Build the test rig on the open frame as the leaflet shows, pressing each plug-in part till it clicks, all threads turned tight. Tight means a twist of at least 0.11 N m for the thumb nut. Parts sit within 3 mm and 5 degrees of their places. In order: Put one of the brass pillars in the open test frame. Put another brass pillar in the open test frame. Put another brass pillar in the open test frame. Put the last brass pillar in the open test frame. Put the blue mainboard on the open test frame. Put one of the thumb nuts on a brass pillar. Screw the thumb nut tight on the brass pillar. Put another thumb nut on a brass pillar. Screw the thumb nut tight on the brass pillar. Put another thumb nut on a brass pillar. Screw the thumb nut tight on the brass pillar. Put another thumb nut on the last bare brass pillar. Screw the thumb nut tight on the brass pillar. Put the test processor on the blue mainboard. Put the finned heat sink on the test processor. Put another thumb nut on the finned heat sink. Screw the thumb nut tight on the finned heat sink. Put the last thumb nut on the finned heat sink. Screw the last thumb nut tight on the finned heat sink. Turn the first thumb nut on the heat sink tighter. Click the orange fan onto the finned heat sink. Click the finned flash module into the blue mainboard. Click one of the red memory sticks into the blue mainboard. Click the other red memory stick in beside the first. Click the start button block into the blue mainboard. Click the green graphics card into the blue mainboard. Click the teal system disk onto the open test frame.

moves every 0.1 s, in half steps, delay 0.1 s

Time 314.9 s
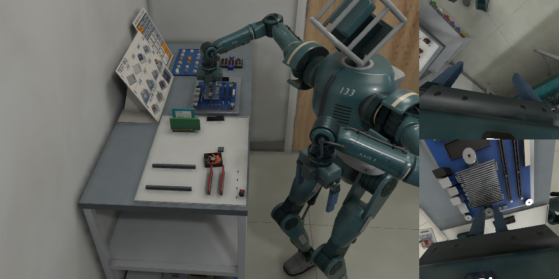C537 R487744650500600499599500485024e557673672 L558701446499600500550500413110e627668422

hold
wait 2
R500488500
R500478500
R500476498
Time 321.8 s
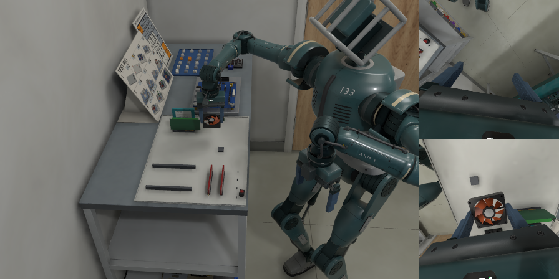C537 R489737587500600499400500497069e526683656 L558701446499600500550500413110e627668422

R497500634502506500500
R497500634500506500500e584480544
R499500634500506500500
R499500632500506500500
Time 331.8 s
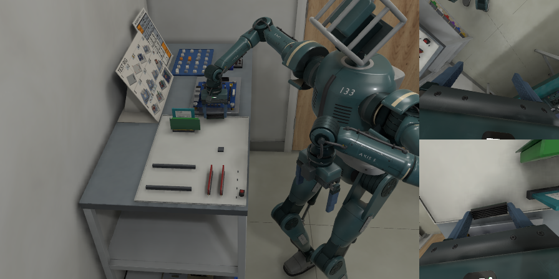C537 R492757626500600499400500501079e547676669 L558701446499600500550500413110e627668422

R496418540
R495422564
R495442590500504500500
R494466610
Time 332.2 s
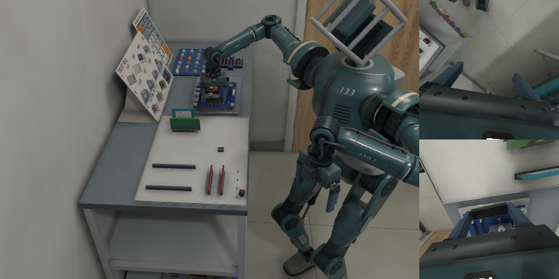C537 R491741636500600498400500502079e555675672 L558701446499600500550500413110e627668422

R493484627502504500500e536498508
R491496629502506500500
R493500625500506500500
R494500614500504500500
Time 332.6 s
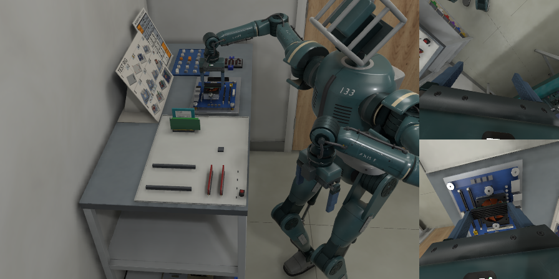C537 R489738662500600498400500506079e563674673 L558701446499600500550500413110e627668422

R495500590
R495504564502502500500
R496512538
R499522520
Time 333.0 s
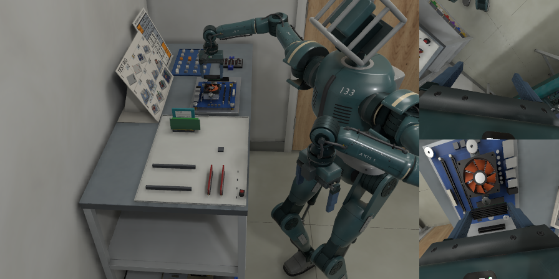C537 R489739680500600498400500508079e563673673 L558701446499600500550500413110e627668422

R498540508e496514500
R500556502
R498550500
R500534500
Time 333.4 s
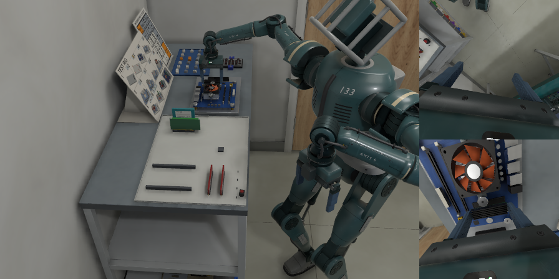C537 R488748682500600498400500508079e561675673 L558701446499600500550500413110e627667422

R502516500
R502508498
hold
hold
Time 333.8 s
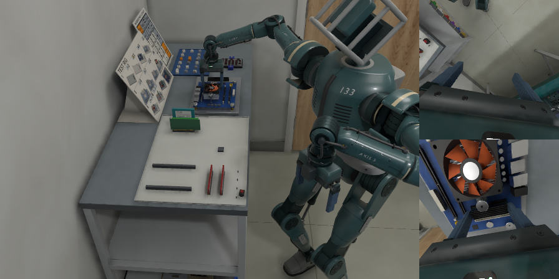C537 R488751681500600498400500508079e560676673 L558701446499600500550500413110e627667422

hold
R500504500
R500508500
R500510500
R500508500
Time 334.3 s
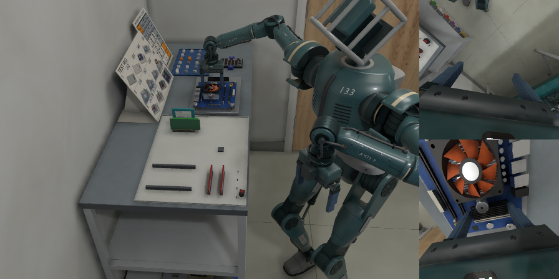C537 R488753681500600498400500508079e560676673 L558701446499600500550500413110e627667422

R500508500
R500506500
R500504500
hold
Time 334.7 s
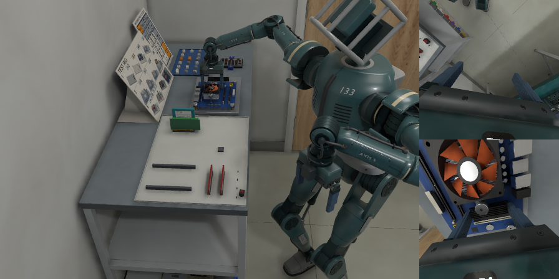C537 R488754681500600498400500508079e559676673 L558701446499600500550500413110e627667422

hold
R500508500
R500514500
R500522500
R500530500
R500534500
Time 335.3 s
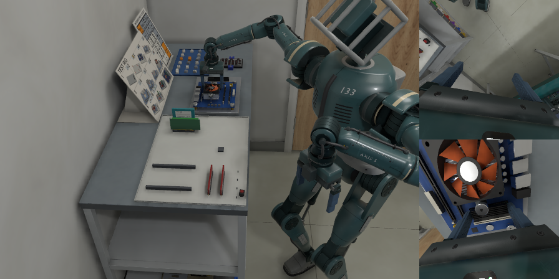C537 R488754681499600499400499509079e559676673 L559701445499600500550500413110e627667422

R500538500
R500540500
hold
hold
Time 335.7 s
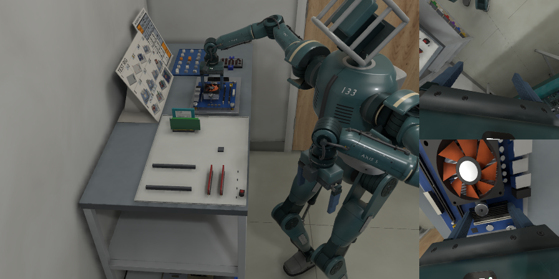C537 R488754681499600499400499509079e558676673 L559701445499600500550501413110e627667421

R500530500
R502520500
R500510500
R500502500
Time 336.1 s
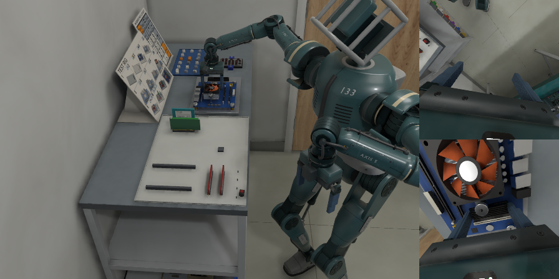C537 R488754681499600499400499509079e559676673 L559701445499600500550500413110e627668421

R500498500
R500496500
R500494500
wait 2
R500494500500500498510
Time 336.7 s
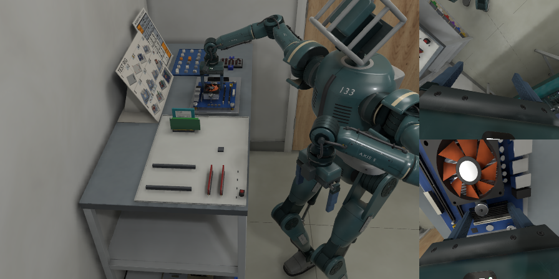C537 R488754681499600499400499509079e559675673 L558701446499600500550500413110e627667422

R500494500500500498508
hold
hold
hold
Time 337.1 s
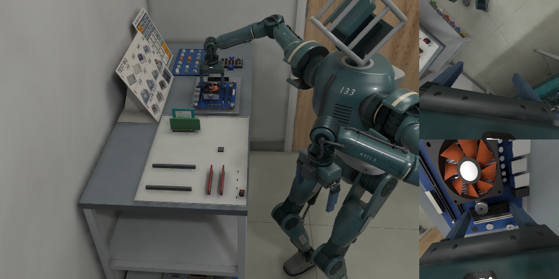C537 R488753681499600499400499509087e559675673 L558701446499600500550500413110e627667422

hold
hold
R500490500
R500476500
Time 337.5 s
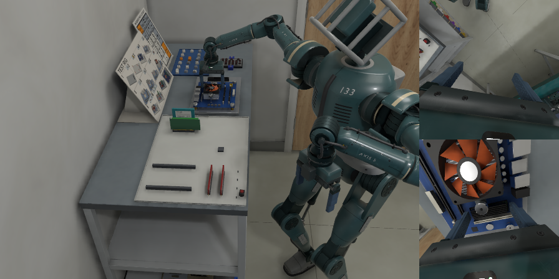C537 R488753681500600498400500509087e559675673 L558701446499600500550500413110e627667422

R502454500
R500440498e514502503
R500444498e514504503
R500460494498500500460e510500501
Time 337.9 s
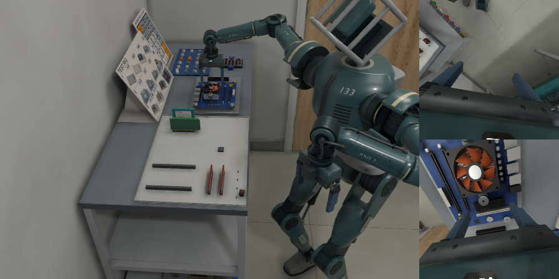C537 R488743681500600499400500508087e561675673 L558701446499600500550500413110e627667422

R499480478498500500460e504494500
R500496460500500500460
R499500434500500500460
R497500412500500500460
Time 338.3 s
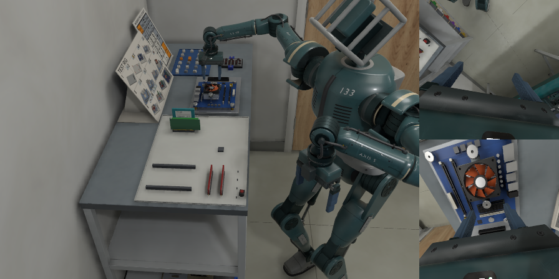C537 R488739675500600498400500508058e563674673 L558701446499600500550500413110e627668422

R498500390500500500468
R497500376
R497502370e468510494
R497502368e455516490
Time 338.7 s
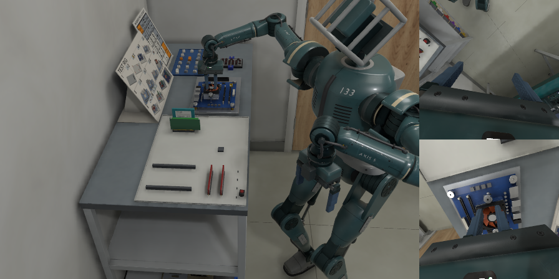C537 R488739651500600498400500508022e560673673 L558701446499600500550500413110e627668422

R497500368500500500500e445516485
R499500368
R499500370
R499500370
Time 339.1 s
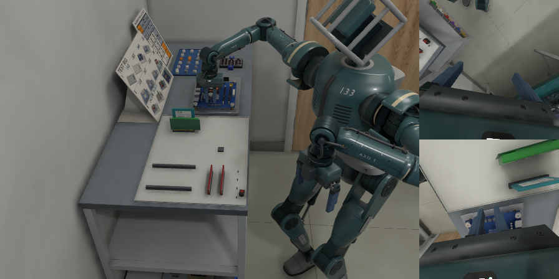C537 R488739623500600499400500508021e549677670 L558701446499600500550500413110e627668422

R499500370
R499500368
R499500368
R499502370e412524421
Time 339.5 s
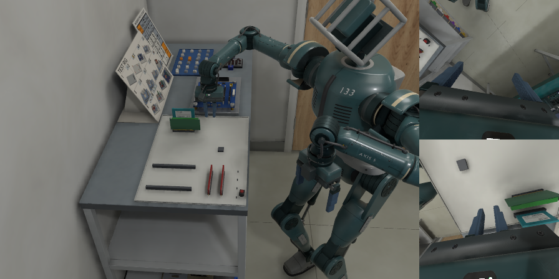C537 R487739596500600499400500508021e531682660 L558701446499600500550500413110e627668422

R499500368e415516410
R497500368
R499500370
R499500370
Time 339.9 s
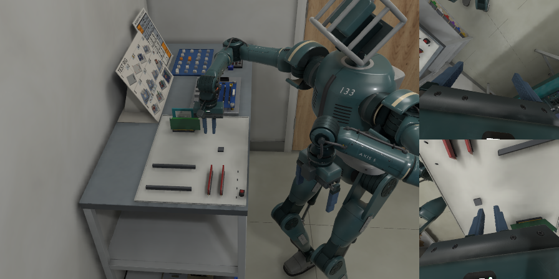C537 R487739568500600499400500508021e513686642 L558701446499600500550500413110e627668422

R499500370500500500500
R499502372
R502504382
R501508398
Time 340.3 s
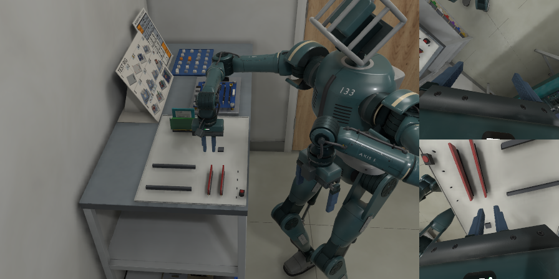C537 R486739544501600500400501509021e502689617 L558701446499600500550500413110e627668422

R500524420
R499540444
R500542468
R499532488500498500500
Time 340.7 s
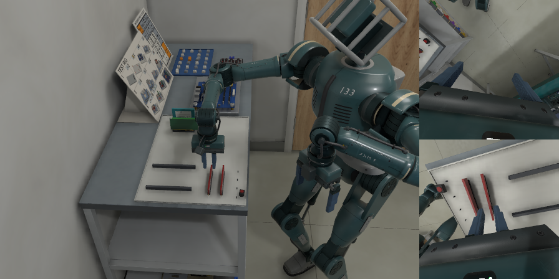C537 R486745525500600500400500508021e499692600 L558701446499600500550500413110e627668422

R500516498
R500506500
R500502500
R500502500
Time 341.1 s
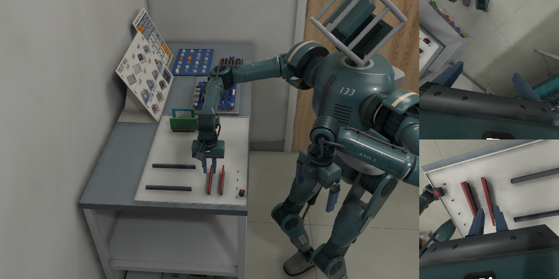C537 R486748524501600500400501508021e500694598 L558701446499600500550500413110e627668422

hold
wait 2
R500506500
R500514500
R500528500
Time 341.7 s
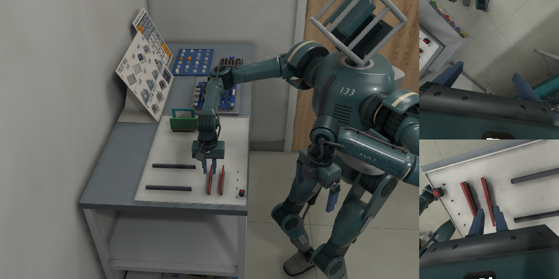C537 R486749524501600500400501508021e500694598 L558701446499600500550500413110e627668422

R500534500
R500530500
R500520500
R500512500
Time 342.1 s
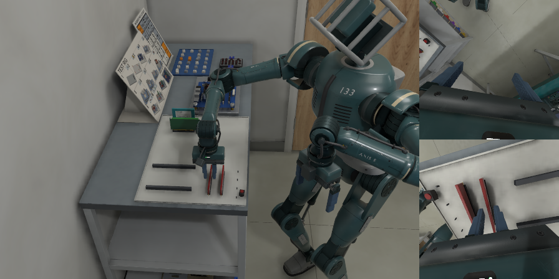C537 R486755524501600500400501508021e500697598 L558701446499600500550500413110e627668422

hold
hold
R500500500498500500478
hold
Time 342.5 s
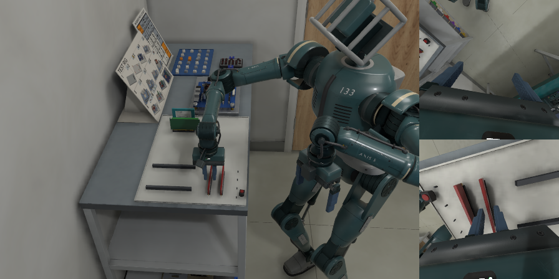C537 R486756524501600500400501508021e500697598 L558701446499600500550500413110e627668422

hold
hold
hold
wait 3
R500488500
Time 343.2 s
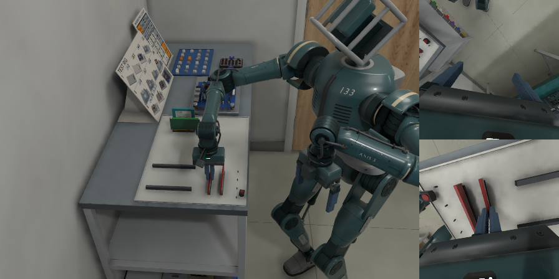C537 R486756524501600499400501508005e500698598 L558701446499600500550500413110e627668422

R500474500
R500450506
R501434518
R504432538
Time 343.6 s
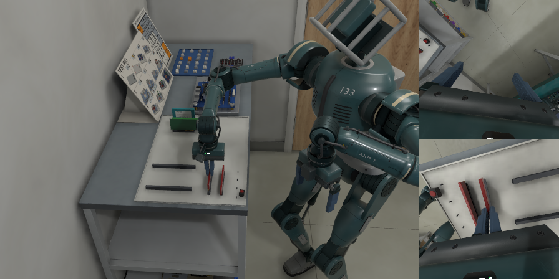C537 R486749525500600499400500508005e500695599 L558701446499600500550500413110e627668422

R507444562
R509464588
R510484608
R512498622
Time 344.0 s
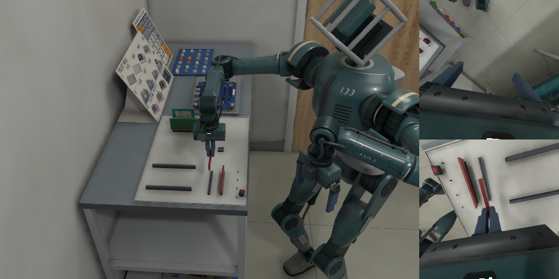C537 R488739540500600499400500508005e500690611 L558701446499600500550500413110e627668422

R515500627
R515500629
R515500629
R513500630
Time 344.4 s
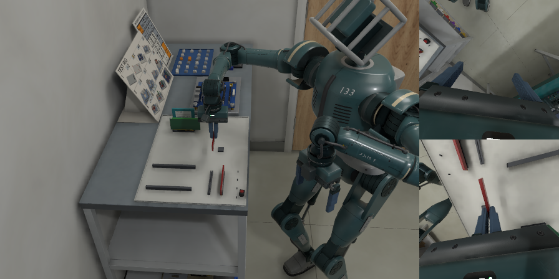C537 R491739567500600499400500508005e510688637 L558701446499600500550500413110e627668422

R513500630
R515500631
R515500631
R513500632
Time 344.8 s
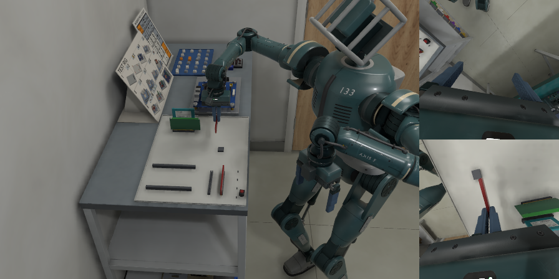C537 R494739591500600499400500508005e528683658 L558701446499600500550500413110e627668422

R513500630e605472557
R515500629
R515500629
R515500631
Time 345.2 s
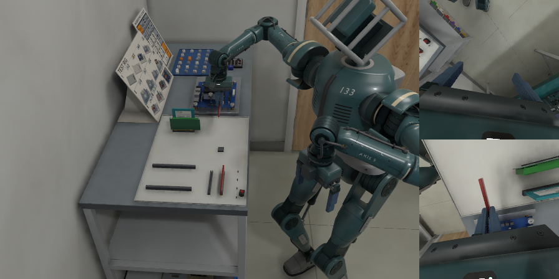C537 R497739618500600498400500508005e551676670 L558701446499600500550500413110e627667422

R515500629
R515500627e573492510
R514500617
R511498600
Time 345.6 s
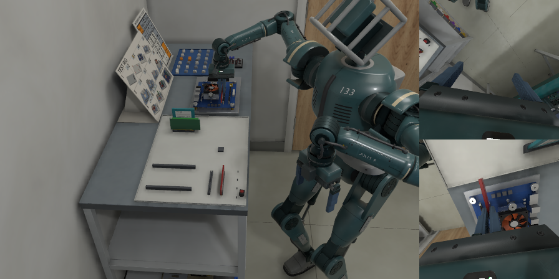C537 R501739649500600498400500508005e569672674 L558701446499600500550500413110e627667422

R508498578
R505500552
R504504530
R503516512
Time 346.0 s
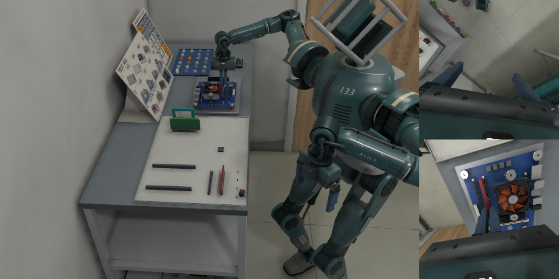C537 R502739664500600498400500508005e575671674 L558701446499600500550500413110e627667422

R500528502
R500530500
R500526500
R500516500
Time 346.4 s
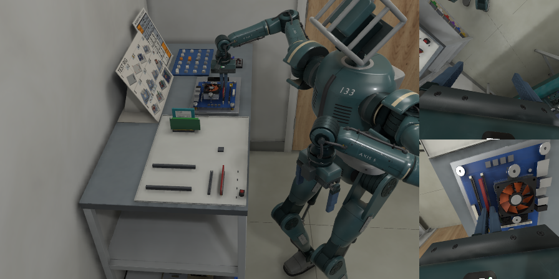C537 R502744665500600499400500508005e575671674 L558701446499600500550500413110e627667422

R500506500
R500502500
hold
hold
hold
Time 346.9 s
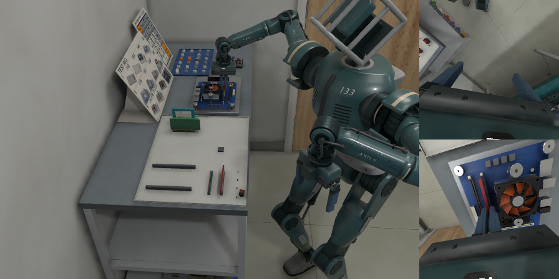C537 R503746665500600499400500508005e574671674 L558701446499600500550500413110e627667422

R500504500500500502500
R500508500
R500510500e504512502
R500510500e498508500
R500508500e498502500
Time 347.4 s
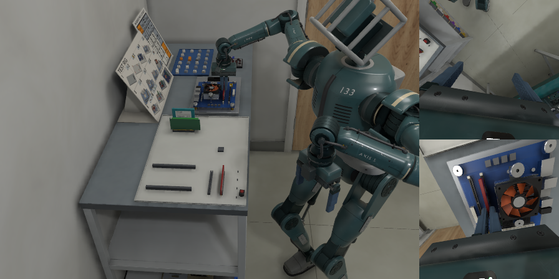C537 R503747665499600499400499508005e575672674 L558701446499600500550500413110e627667422

R500506500
R500506498
R500508500
R500504500498500500500
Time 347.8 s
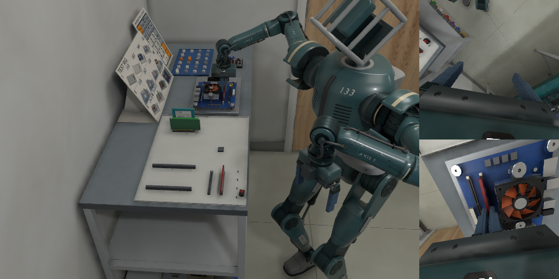C537 R503749664499600499400499508005e574672674 L558701446499600500550500413110e627668422

hold
hold
R500508500
R500514500
R500524500
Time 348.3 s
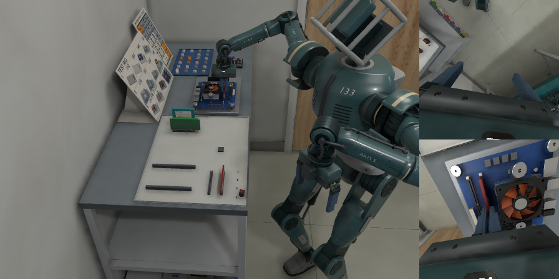C537 R503749664499600498400499508005e574672674 L558701446499600500550500413110e627668422

R500534500
R500540500
R500542500
R500544500
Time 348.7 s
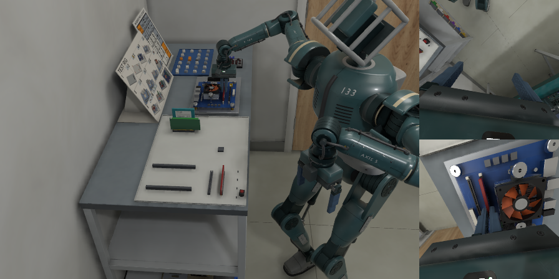C537 R502750664498600499400498508005e573672674 L559701445499600500550501413110e627667422

hold
hold
hold
R500530500
R500520500
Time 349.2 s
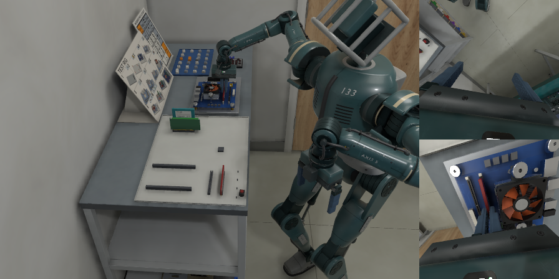C537 R502750664498600498400498508005e573672674 L559701445499600500550501413110e627668422

R500510500500500498500
R500502500
R500498500
R500496500
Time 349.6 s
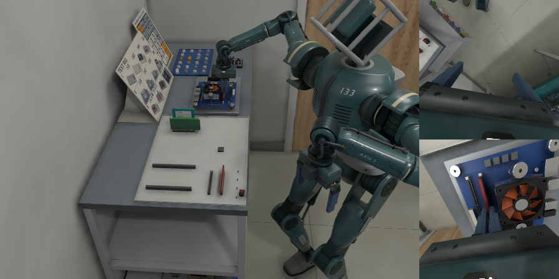C537 R502750664499600498400499508005e574672674 L558701446499600500550500413110e627668422

R500494500
hold
hold
R500494500500500500510
R500494500500500500509
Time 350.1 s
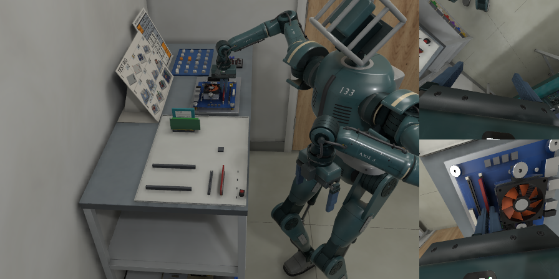C537 R502750664499600498400499508006e574672674 L558701446499600500550500413110e627668422

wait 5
R500502500
hold
R500504500
hold
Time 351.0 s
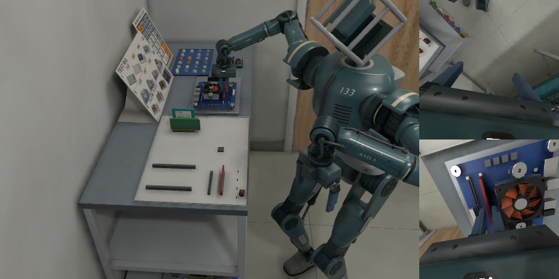C537 R503750664499600498400500508014e574672674 L558701446499600500550500413110e627668422

R500502500
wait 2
R500490500
R500478500e510506501
R500462500e514504501
R500452498
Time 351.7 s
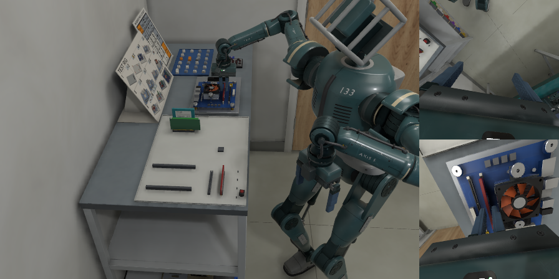C537 R502748665499600498400500508014e575672674 L558701446499600500550500413110e627667422

R500462496
R500478492500500500508
R499492478
R498498458
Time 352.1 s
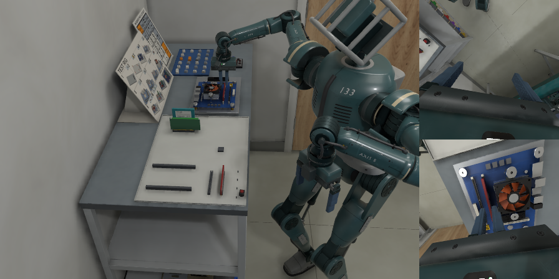C537 R502740664499600498400499508014e576671674 L558701446499600500550500413110e627668422

R496500432
R495500412
R496500392e460508498
R495500376e446516497
